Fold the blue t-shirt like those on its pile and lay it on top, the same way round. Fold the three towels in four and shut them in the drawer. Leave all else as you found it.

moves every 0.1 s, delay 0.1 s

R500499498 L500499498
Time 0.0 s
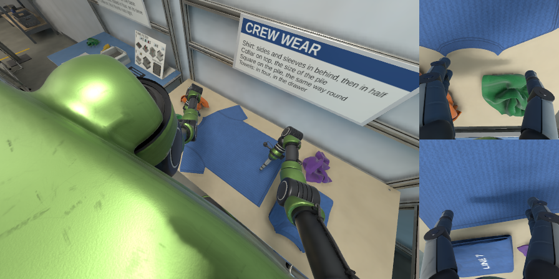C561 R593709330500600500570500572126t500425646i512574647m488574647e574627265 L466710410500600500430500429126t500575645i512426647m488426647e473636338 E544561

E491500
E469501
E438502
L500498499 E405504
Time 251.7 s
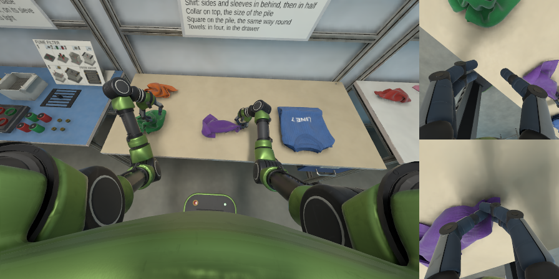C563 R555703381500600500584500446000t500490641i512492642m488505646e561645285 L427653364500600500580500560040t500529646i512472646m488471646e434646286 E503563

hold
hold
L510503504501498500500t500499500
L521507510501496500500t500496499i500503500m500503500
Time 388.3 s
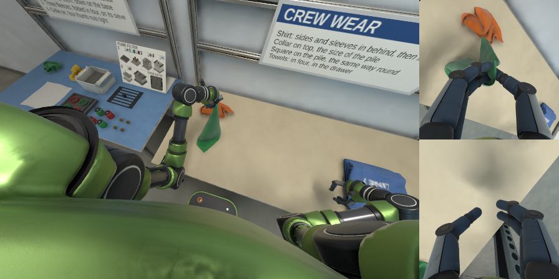C563 R656684269500600500526500403025t500478646i512521647m488521646e579652234 L506640374522588541592467522000t500510644i512497646m488498645e458652284 E517563

hold
hold
hold
hold
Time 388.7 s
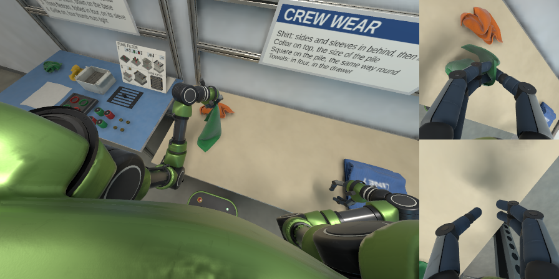C563 R656684269500600500526500403025t500478646i512521647m488521646e579652234 L506639374523588541592467522000t500510644i512497646m488498645e458652284 E517563

L498500499
hold
hold
hold
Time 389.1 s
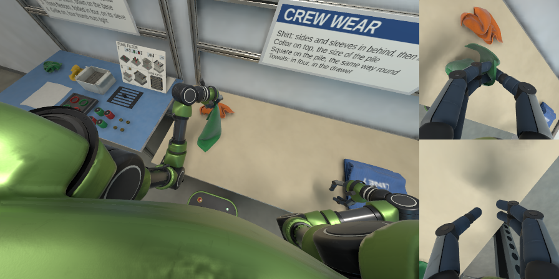C563 R656684269500600500526500403025t500478646i512521647m488521646e579652234 L506640374522588541592467522000t500510644i512497646m488498645e458652284 E517563

R499498499 L498498499
R499495499e500495500 L498495499e500495500
R499488499e500488500 L499488500e500488500
R499479499e500480500 L499480500e500480500
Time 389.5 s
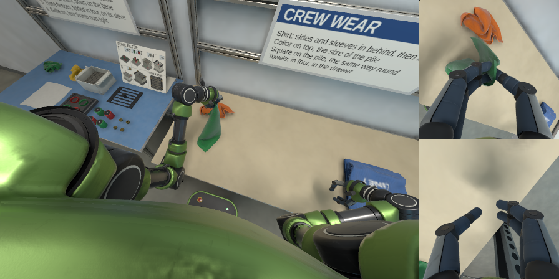C563 R656684269500600500526500403025t500478646i512521647m488521646e579652234 L506639374522588541592467522000t500510644i512497646m488498645e458652284 E517563

R499472499e501475500 L499472499e501475502
R499467499e502473501 L499467499e501472504
R499467500e502472501 L499466499e502472504
R499469500e501472501 L499469499e501472502
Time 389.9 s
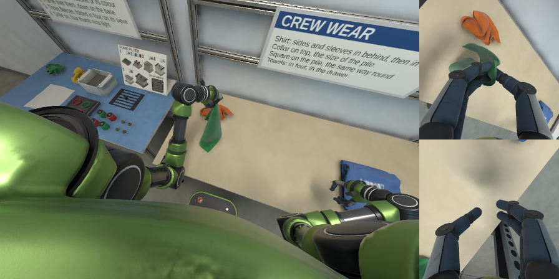C563 R656683269500600500526500403025t500478646i512521647m488521646e579652234 L506639374523588541592466522000t500510644i512497646m488498645e458652285 E517563

R498471500e500472500 L499472499e500472500
R498471499e500472500 L498471499e500472500
R498472499e500472500 L498472499e500472500
R499472499e500472500 L498472499e500472500
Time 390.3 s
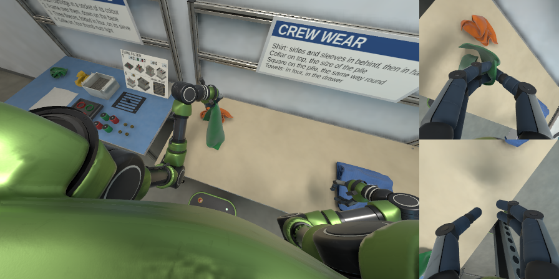C563 R656683269500600500526500403025t500478646i512521647m488521646e579652234 L506638374522588541592467522000t500510644i512497646m488498645e458652285 E517563

R499471499e501472500 L499472499e500472500
R499472499e501472500 L499472499e500472500
R499473499e500472500 L499473499e500472499
R499477499e499472500 L499477499e499473497
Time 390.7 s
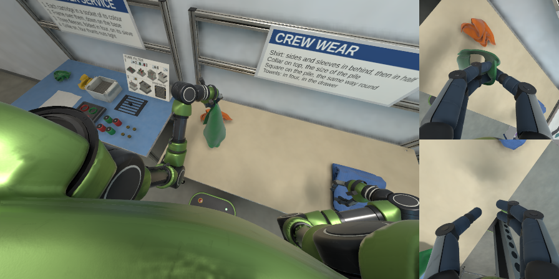C563 R656683269500600500526500403025t500478646i512521647m488521646e579652234 L506638374522588541592467522000t500510644i512497646m488498645e458652285 E517563

R499483499e499478500 L499483499e499479496
hold
L498496499
hold
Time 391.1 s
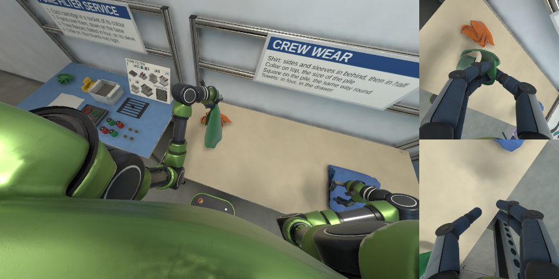C563 R656684269500600500526500403025t500478646i512521647m488521646e579652234 L506640374522588541592467522000t500510644i512497646m488498645e458652284 E517563

hold
hold
E497500
E480497
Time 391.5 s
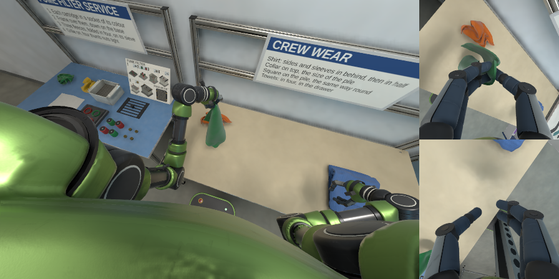C563 R656684269500600500526500403025t500478646i512521647m488521646e579652234 L506640374522588541592467522000t500510644i512497646m488498645e458652284 E517563

E455493
E436490
E436490
E457493
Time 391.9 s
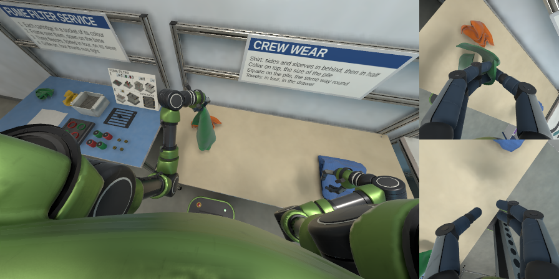C561 R649685291500600500540500408025t500478646i512521647m488521646e578653246 L485640373516588544587467535000t500510644i512497646m488498645e451653277 E509562

hold
hold
hold
hold
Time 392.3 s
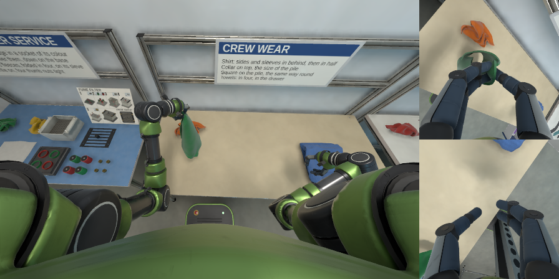C560 R639685312500600500553500415025t500478646i512521647m488521646e576653256 L465640368509588546581467548000t500510644i512497646m488498645e445653268 E500560

hold
hold
hold
hold
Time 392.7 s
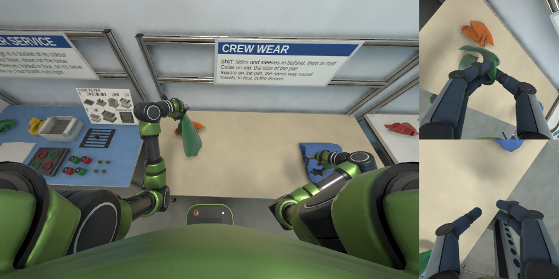C560 R639685312500600500553500415025t500478646i512521647m488521646e576653257 L465640368509588546581467548000t500510644i512497646m488498645e445653268 E500560

hold
hold
hold
hold
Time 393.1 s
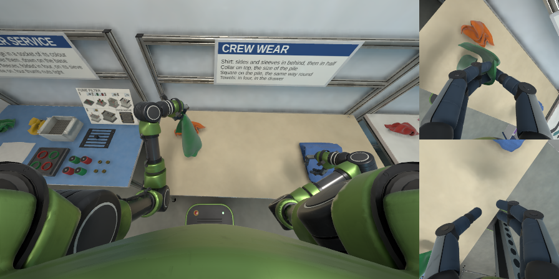C560 R639685312500600500553500415025t500478646i512521647m488521646e576653257 L465640368509588546581467548000t500510644i512497646m488498645e445653268 E500560

hold
hold
hold
hold
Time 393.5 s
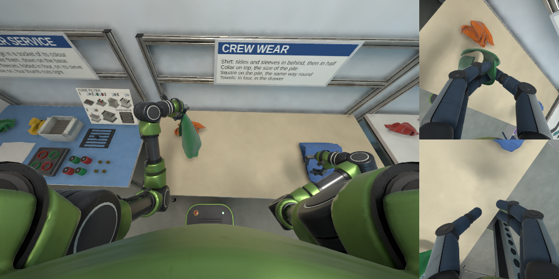C560 R639685312500600500553500415025t500478646i512521647m488521646e576653257 L465640368509588546581467548000t500510644i512497646m488498645e445653268 E500560

hold
hold
hold
hold
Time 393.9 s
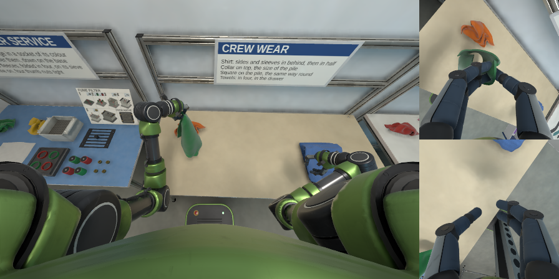C560 R639685312500600500553500415025t500478646i512521647m488521646e576653257 L465640368509588546581467548000t500510644i512497646m488498645e445653268 E500560

hold
hold
hold
hold
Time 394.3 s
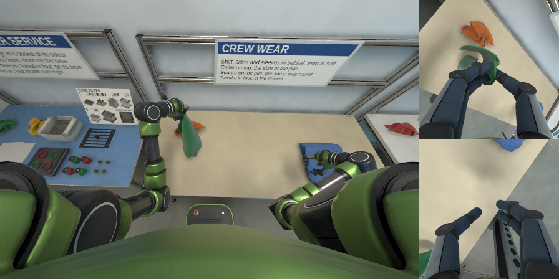C560 R639685312500600500553500415025t500478646i512521647m488521646e576653257 L465640368509588546581467548000t500510644i512497646m488498645e445653268 E500560

hold
hold
hold
hold
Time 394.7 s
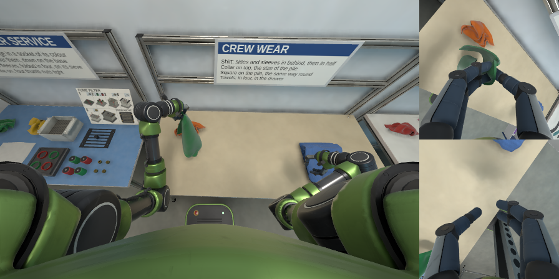C560 R639685312500600500553500415025t500478646i512521647m488521646e576653257 L465640368509588546581467548000t500510644i512497646m488498645e445653268 E500560

hold
hold
hold
hold
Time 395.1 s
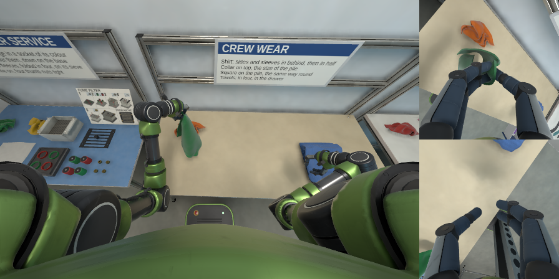C560 R639685312500600500553500415025t500478646i512521647m488521646e576653257 L465640368509588546581467548000t500510644i512497646m488498645e445653268 E500560

hold
hold
hold
hold
